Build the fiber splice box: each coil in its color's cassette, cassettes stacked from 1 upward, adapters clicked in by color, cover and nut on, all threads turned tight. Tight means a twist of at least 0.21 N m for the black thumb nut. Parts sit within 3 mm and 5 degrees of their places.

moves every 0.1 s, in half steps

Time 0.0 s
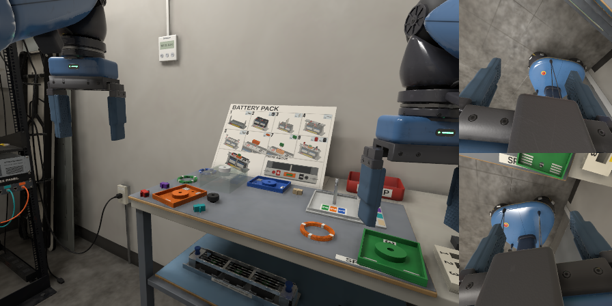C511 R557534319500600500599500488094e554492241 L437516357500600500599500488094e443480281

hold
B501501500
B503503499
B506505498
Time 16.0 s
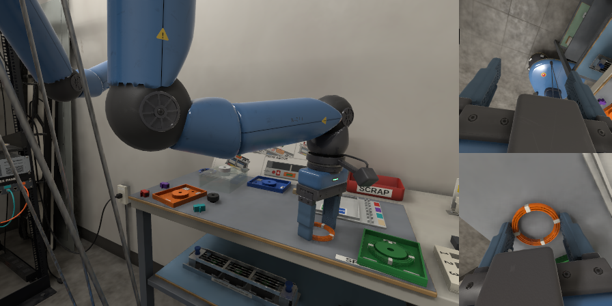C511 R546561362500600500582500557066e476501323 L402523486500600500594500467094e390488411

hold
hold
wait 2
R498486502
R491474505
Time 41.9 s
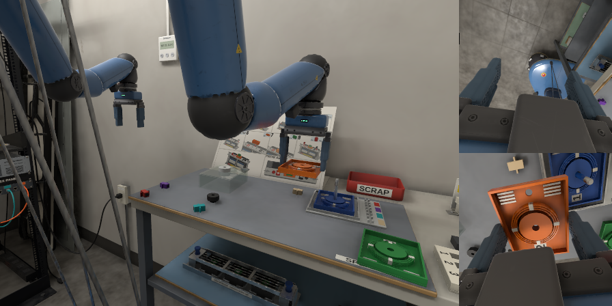C511 R550537398500600500587500451089e496500341 L402523486500600500594500467094e390488411

R599504491500494498500
R587506493500496498500
R570506494500496500500
R547506496
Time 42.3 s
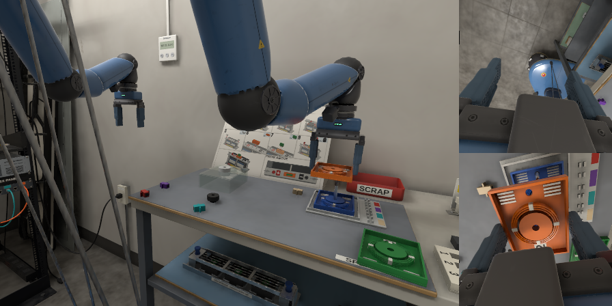C511 R568538396499600500589501454089e507496346 L402523486500600500594500467094e390488411

R525506498498498498500
R510504500
hold
hold
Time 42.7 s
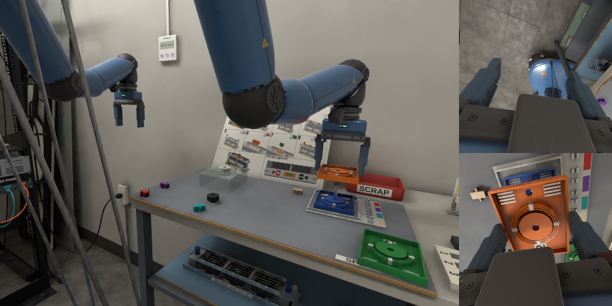C511 R570539396500600500589499455089e509496347 L402523486500600500594500467094e390488411

hold
R500506500
R498514500
R498520500
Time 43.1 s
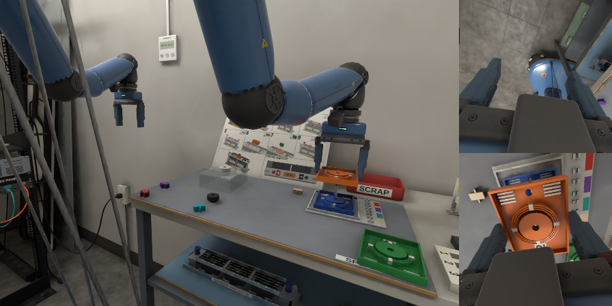C511 R570540396500600500589499455089e508496347 L402523486500600500594500467094e390488411

R498522500
R500518500
R500516500
R500512500
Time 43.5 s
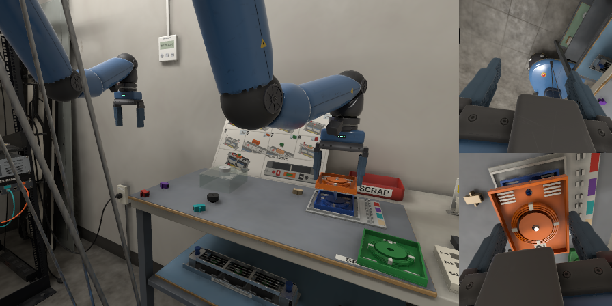C511 R570545396500600500589500455089e508496346 L402523486500600500594500467094e390488411

R500508498
hold
hold
hold
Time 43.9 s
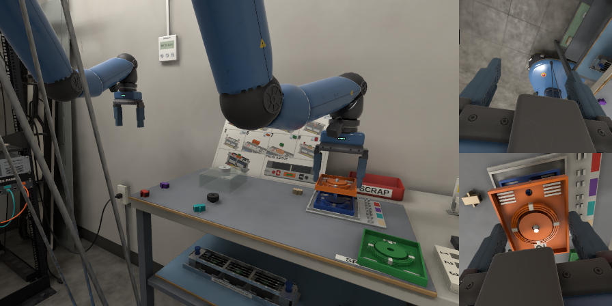C511 R570546396500600500589499455089e508496346 L402523486500600500594500467094e390488411

hold
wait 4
R500498500
hold
hold
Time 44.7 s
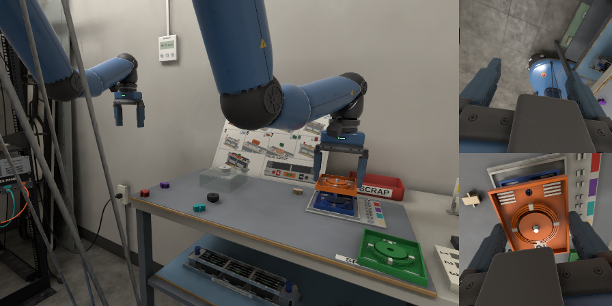C511 R570546396500600500589499455089e508496346 L402523486500600500594500467094e390488411

R498510500
R498522500
R500532498
R500534500
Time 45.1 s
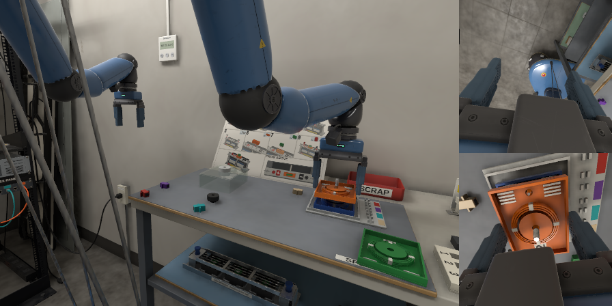C511 R570552396500600499589500455089e507496346 L402523486500600500594500467094e390488411

R500526500
R500516500502500500510
R500508498
R498502498500500500500
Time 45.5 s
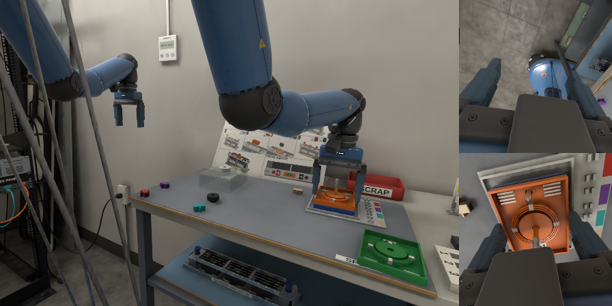C511 R570555396500600500589500455089e507496346 L402523486500600500594500467094e390488411

hold
hold
hold
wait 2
R500482498
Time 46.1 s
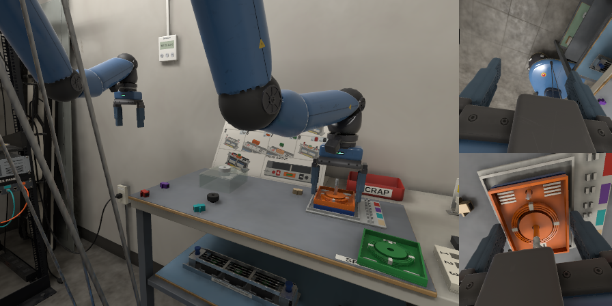C511 R570555396500600500589500455094e507496346 L402523486500600500594500467094e390488411

R499468492
R502468468500502500500
R501476437500504500500
R501486413500506500500
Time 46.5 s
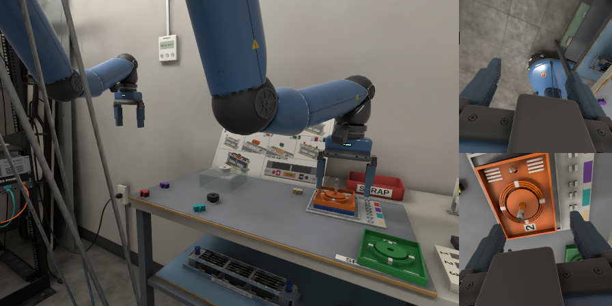C511 R570548386500600500588500453094e505498342 L402523486500600500594500467094e390488411

R503496399500506500500
R504500395500506500500
R502502395498508500500
R502504397498508500500
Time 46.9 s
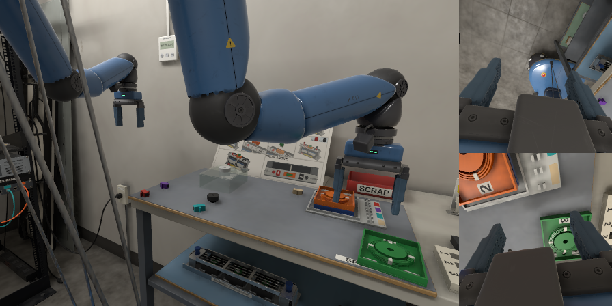C511 R571548363500600500585500448094e498500333 L402523486500600500594500467094e390488411

R502506399500506500500
R501512411500506500500
R502516429
R502518454498502500500
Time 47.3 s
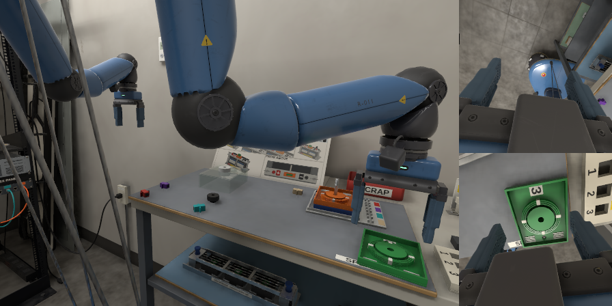C511 R571551345500600501584500445094e493501329 L402523486500600500594500467094e390488411

R502518478
R501510492
hold
hold
hold
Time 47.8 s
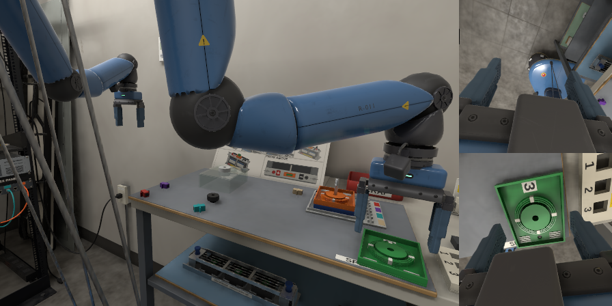C511 R571553343500600500583500445094e493501329 L402523486500600500594500467094e390488411

R500514500
R500528500
R500530500
R500524500
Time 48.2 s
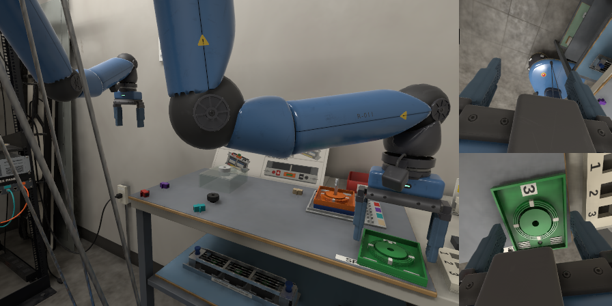C511 R571558343500600500583500445094e493501329 L402523486500600500594500467094e390488411

R498512500
hold
R500498500
R500498500500502500491
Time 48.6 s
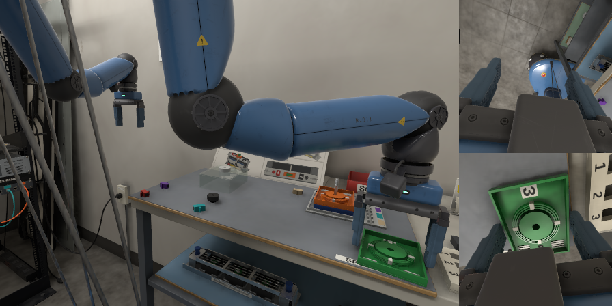C511 R571559343500600500583500445094e492501329 L402523486500600500594500467094e390488411

hold
R500500500
hold
R500500500
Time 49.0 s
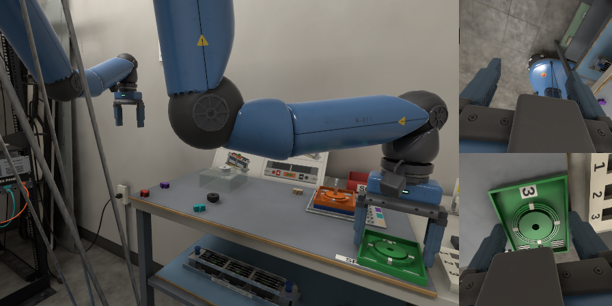C511 R571559343500600500583500444089e492501329 L402523486500600500594500467094e390488411

hold
hold
R500500500500500500495
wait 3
R500484500
R500462500
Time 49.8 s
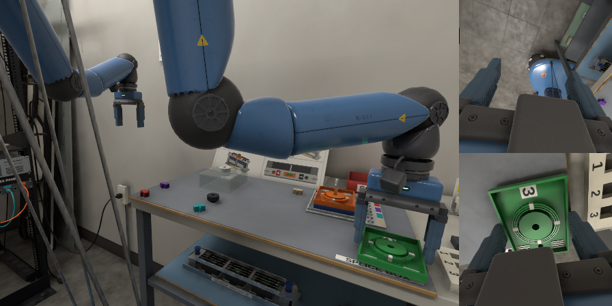C511 R571557343500600500583500444089e492501329 L402523486500600500594500467094e390488411

R501434506500510500500
R500414514500522502500
R500420524500540502500
R500438535500558500500
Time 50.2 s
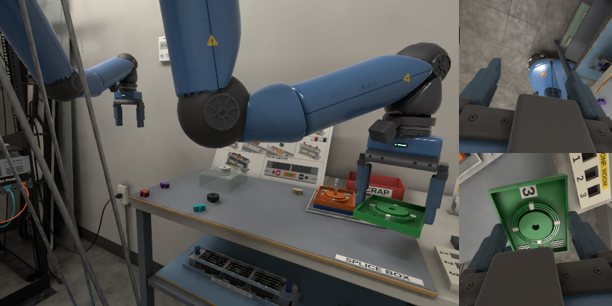C511 R571540348500600500567500426089e495501330 L402523486500600500594500467094e390488411

R499460540500566500500
R499480542500568502500
R499492542500570500500
R499498540502570500500
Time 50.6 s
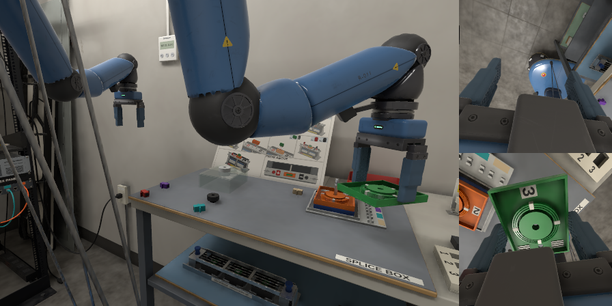C511 R571536357500600499521499402089e498500332 L402523486500600500594500467094e390488411

R499500540502570500500
R499500542500570500500
R499498542500570500500
R499498542500570500500
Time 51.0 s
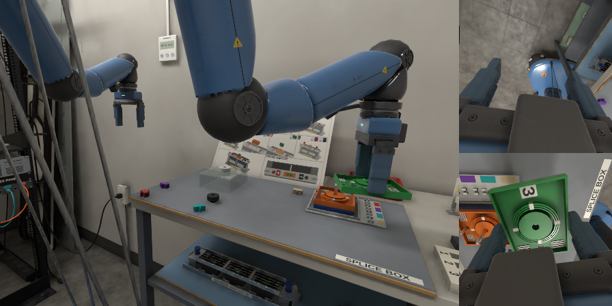C511 R571536366500600499468499405089e501500334 L402523486500600500594500467094e390488411

R499500542500572500500
R499500542502572498500
R499498540502570498500
R499498540500570500500
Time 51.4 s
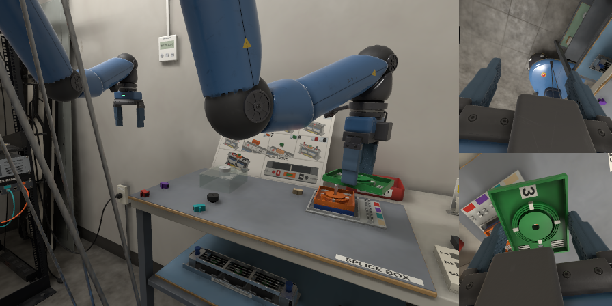C511 R570536376500600500423500436089e503499337 L402523486500600500594500467094e390488411

R499498542500570500500
R499500542500570500500
R499500542502570500500
R501498543502570500500
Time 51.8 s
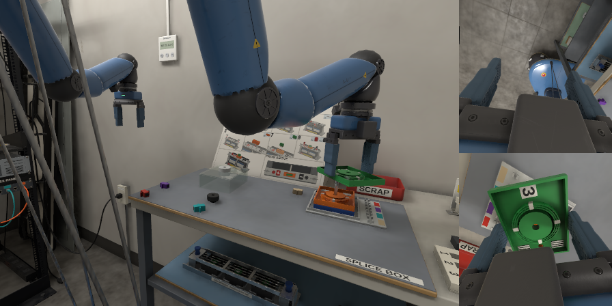C511 R570536386500600500401500485089e506498341 L402523486500600500594500467094e390488411

R499500540500570500500
R497502540500568500500
R498502536500560500500
R499504528500550498500
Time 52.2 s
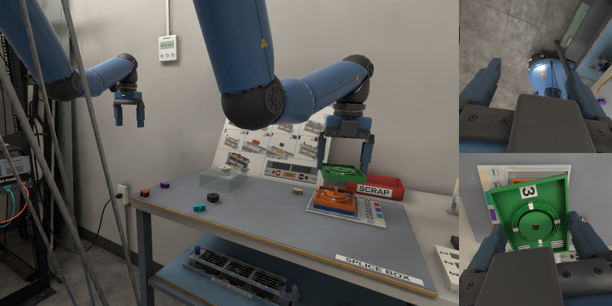C511 R570537394500600500406500533089e508496346 L402523486500600500594500467094e390488411

R501506518500534498500
R500508510500520500500
R499504504502510500500
R500500502
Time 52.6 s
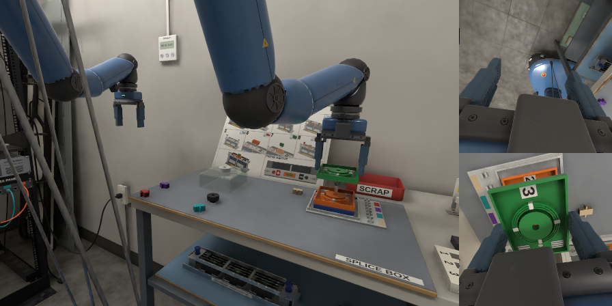C511 R570538396500600500411500546089e509496347 L402523486500600500594500467094e390488411

R500500500500500500500
hold
hold
R500506500
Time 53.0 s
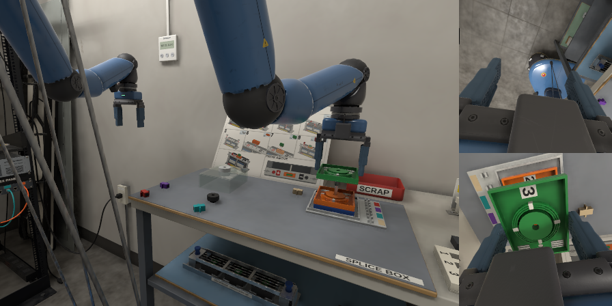C511 R570539396500600500411500546089e509496347 L402523486500600500594500467094e390488411

R500514498
R500518498
R500520500
R500520500
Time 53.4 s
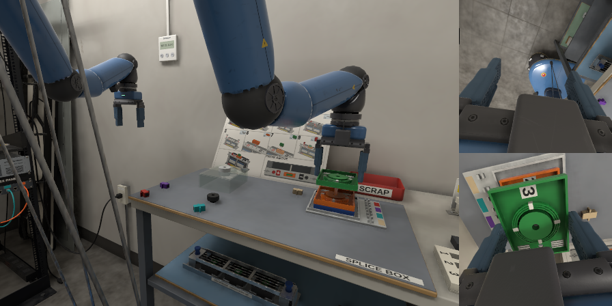C511 R570543396500600500411500546089e508496347 L402523486500600500594500467094e390488411

R498518500
R500512500
R500506500
hold
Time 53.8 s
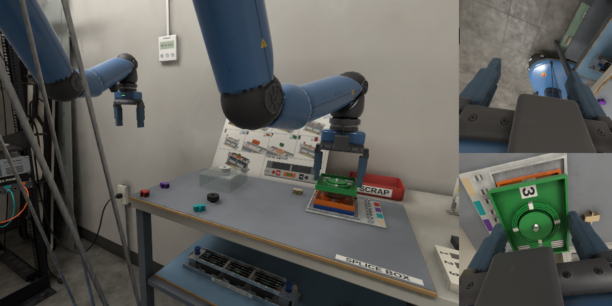C511 R570546396500600500411500546089e508496346 L402523486500600500594500467094e390488411

hold
hold
R500514500
R500528500
R498526498
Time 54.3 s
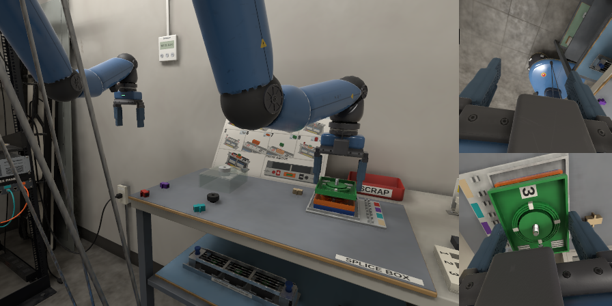C511 R570549396500600500411500546089e508496346 L402523486500600500594500467094e390488411

R500518498500500500510
R500508500
hold
hold
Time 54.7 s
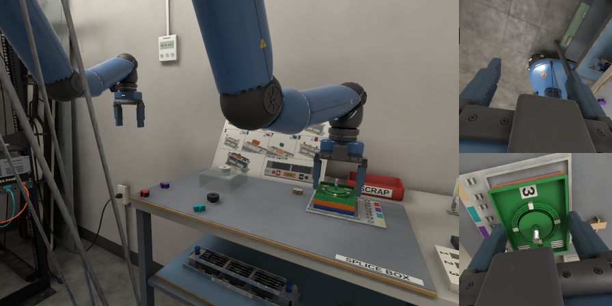C511 R570552396500600500411500546089e508496346 L402523486500600500594500467094e390488411

hold
hold
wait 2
R500484500
R496464501500496500500
